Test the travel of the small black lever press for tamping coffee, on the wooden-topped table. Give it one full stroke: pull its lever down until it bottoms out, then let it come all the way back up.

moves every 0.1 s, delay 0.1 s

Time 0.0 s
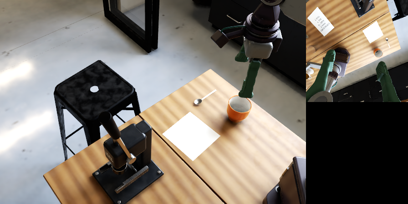C551 R549631373499600499509501600100

hold
R495502498501500501500
R489506494502501503500
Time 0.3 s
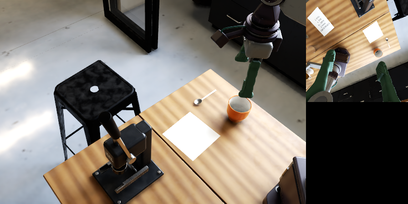C551 R549631373499600500509501600100

R480511488503501506500
R471514484505501510500
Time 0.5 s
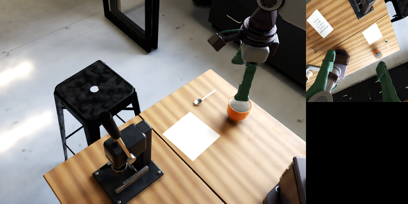C551 R546633371496600501510499599100

R464517481507502512500
R459520478508503514500
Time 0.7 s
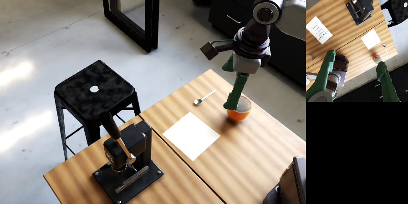C551 R539636367489599506511496599100

R458520477508502516500
R458519478509502517500
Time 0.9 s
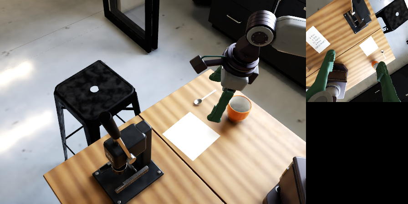C551 R531640362479597512514491599100

R460518480509503517500
R463517482509503517500
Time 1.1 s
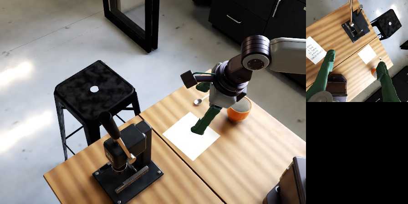C551 R522645358468593519517487598100

R465515484509503517500
R467513485509502517500
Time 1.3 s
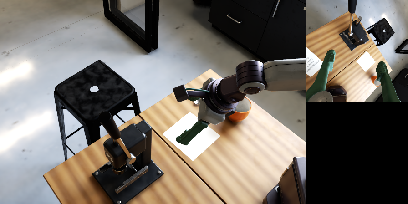C551 R513649353455585527523482596100

R471511487509502516500
R474510488508502515500
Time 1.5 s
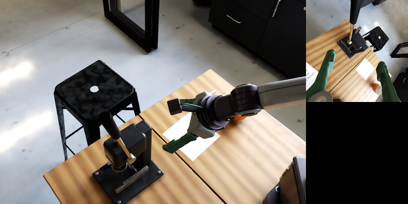C551 R508651351448579532526479594100

R478508490507502515500
R480507492507502514500
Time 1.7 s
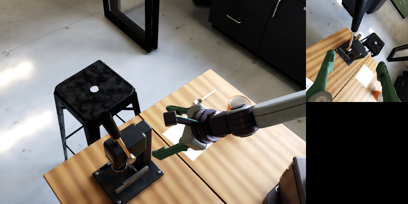C551 R503653348441571537530477593100

R482506494507502513500
R483506495507502513500
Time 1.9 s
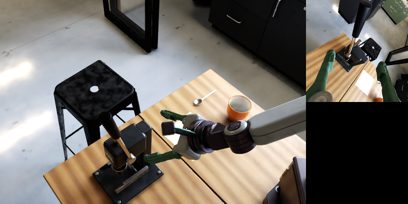C551 R498655346433561543535475590100

R483505496507502513500
R482505496508502515500
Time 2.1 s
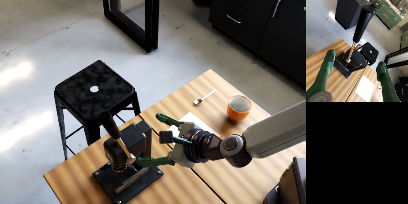C551 R494656345429552547539473588100

R481504497508502516500
R481503498509502517500
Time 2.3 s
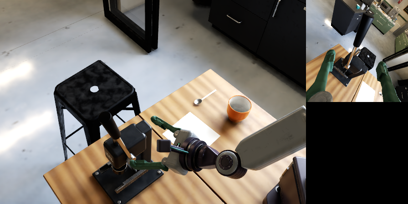C551 R492657345425544550542473587100

R482502500509503517500
R483502502509503517500
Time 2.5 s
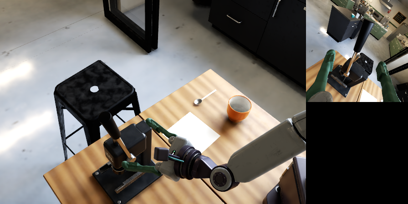C551 R487658345422531554547473584100

R483501504509502516500
R482501506508502516500
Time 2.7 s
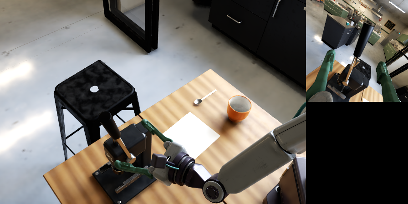C551 R484658345420518557552473581100

R482501509508502515500
R482501512508502514500
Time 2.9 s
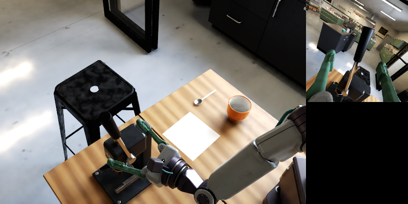C551 R480658347420505559556475579100

R482500515506502511500
R482500516504501508500
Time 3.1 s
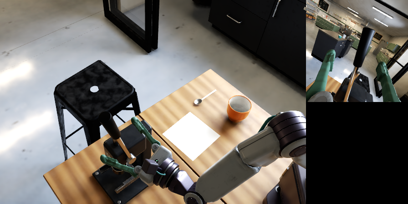C551 R476659349421494561560477576100

R484500515503501505500
R488500511
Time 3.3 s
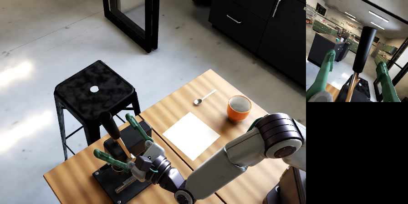C551 R472658353422488561562478575100

R493500506
hold
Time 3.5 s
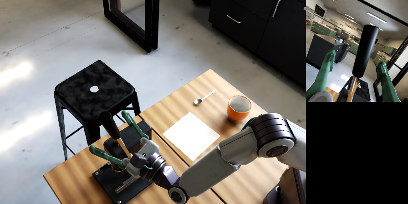C551 R469658355422487561563478575100

hold
R501500501500500500460
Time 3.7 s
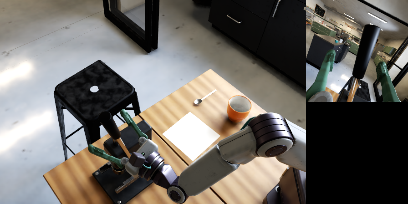C551 R469658355422487561563478575100

R503500502500500500460
R504500503500500500460
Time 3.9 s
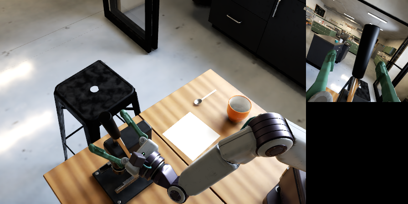C551 R469658355422487561563478575090

R503500502500500500469
hold
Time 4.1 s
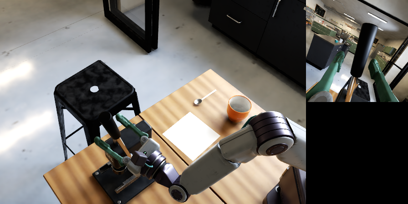C551 R470659356422487561562478575051

hold
R500500500500500500460
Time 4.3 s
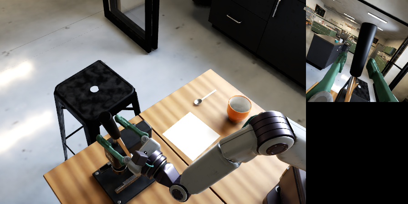C551 R470659356422487561562478575050

R500500500500500500460
R500500500500500500460
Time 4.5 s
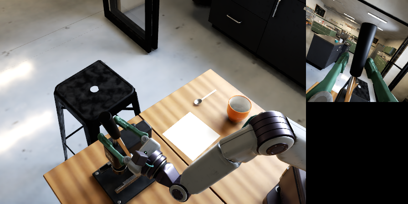C551 R470659356422487561562478575031

hold
hold
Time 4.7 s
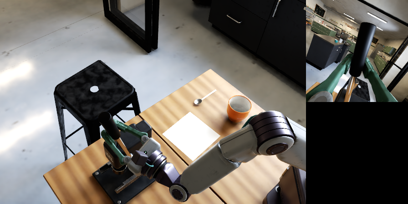C551 R470658356422487561563478575019

hold
R499500499
R495502495502500497500
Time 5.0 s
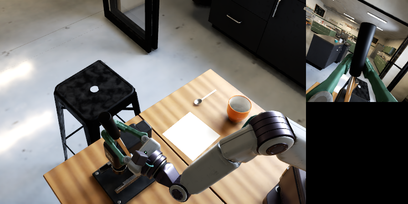C551 R470658356422487561563478575018

R490504491505500494500
R484507487508500490500
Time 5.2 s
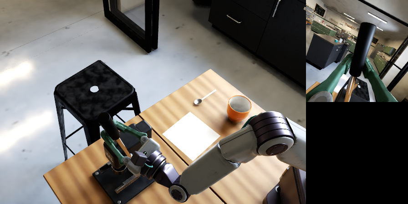C551 R469659355422488561562474574018

R480511483511500487500
R478513482512500486500
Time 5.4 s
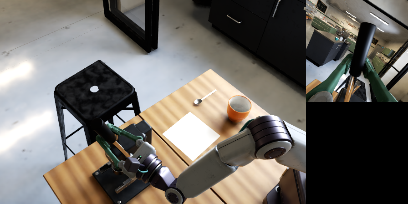C551 R466660353421489561560467573018

R479516482512500485500
R480517484512499485500
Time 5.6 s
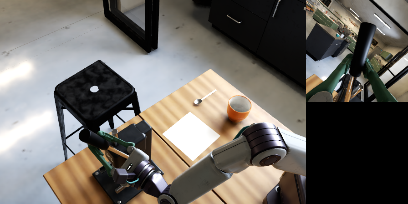C551 R462663349420492560556454569018

R481519484512499485500
R482521485512499485500
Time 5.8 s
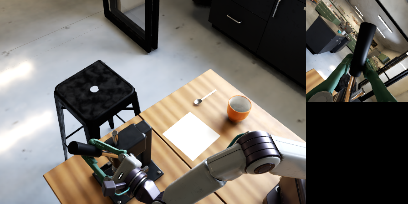C551 R458666345420496560551442564018

R483522486511499485500
R485524488511499485500
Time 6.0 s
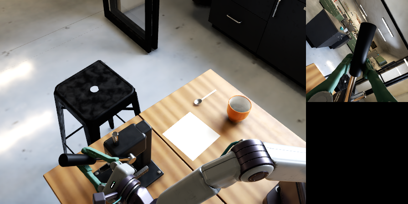C551 R454671342420499560544431558019

R486525488512499485500
R487527490512499485500
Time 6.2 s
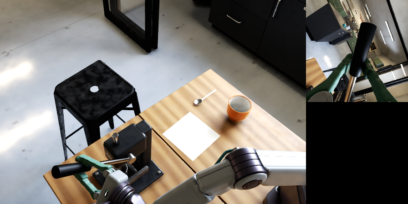C551 R450676339420503560536422552019

R488528491512499485500
R490529492512499485500
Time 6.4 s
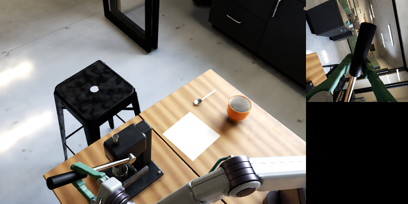C551 R447681337420506560527415544019

R492530494512500485500
R494530495511500485500
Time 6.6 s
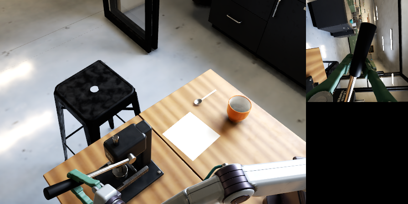C551 R445687335421509560517408536019

R496530496511500485500
R497529498510500486500
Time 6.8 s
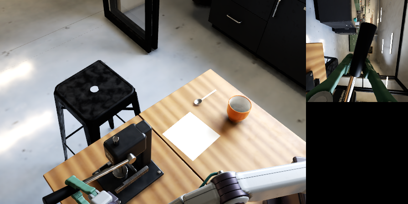C551 R444694334422512562507404528019

R499526499509499488500
R500521500507499490500
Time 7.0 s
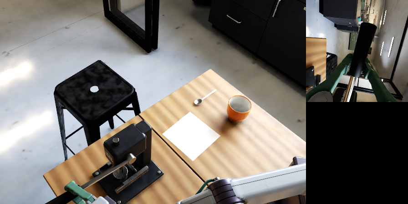C551 R443701333424515563496402518019

R501517501506500492500
R501513501504500494500
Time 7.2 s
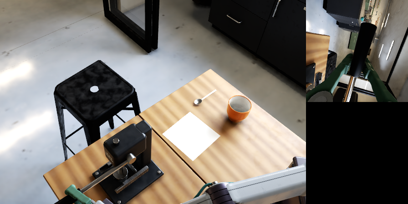C551 R443704333424516563490401514019

R501510501503500495500
R501507501502500496500
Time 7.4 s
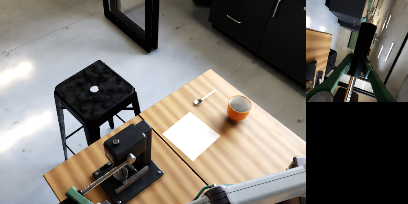C551 R443707333425517564486401510019

R501505501501500497500
R501506501
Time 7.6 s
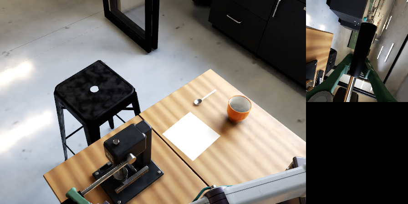C551 R443708333425517564485402509019

R501506501501500497500
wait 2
R501498501498500501500
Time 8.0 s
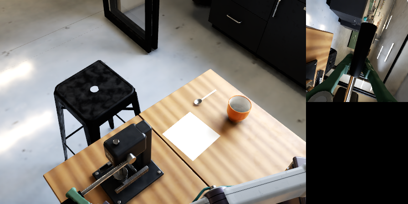C551 R443708333425517564485402509018

R500490501495500504500
R501480501492500509500
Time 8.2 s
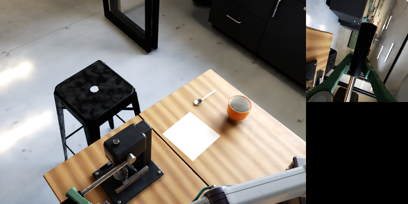C551 R443707333425517564486401510018

R502474501489500512500
R503472502488500513500
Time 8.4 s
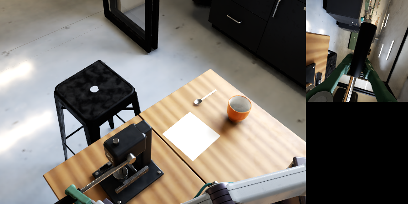C551 R443702333424515563494402517018

R504472503488500513500
R506472505488500513500
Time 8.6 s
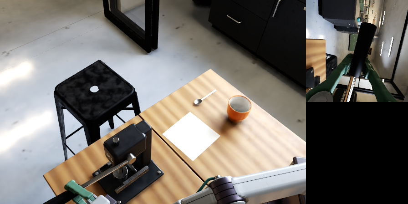C551 R443696333422513561504403525018

R507472506488500514500
R509473507488500514500
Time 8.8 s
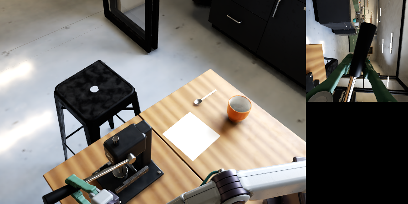C551 R445689334421510560514407533018

R510474508488500513500
R511475509488500513500
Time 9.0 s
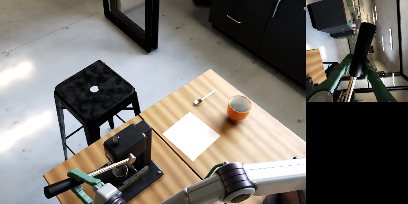C551 R446684336420507559523412541019

R513475510488500513500
R514476511488500513500
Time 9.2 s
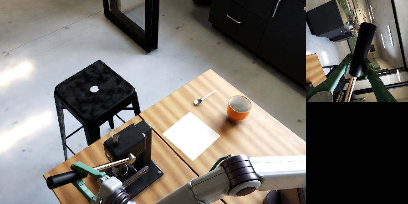C551 R449678338419503559532419548019

R515478511488500513500
R516479512488500514500
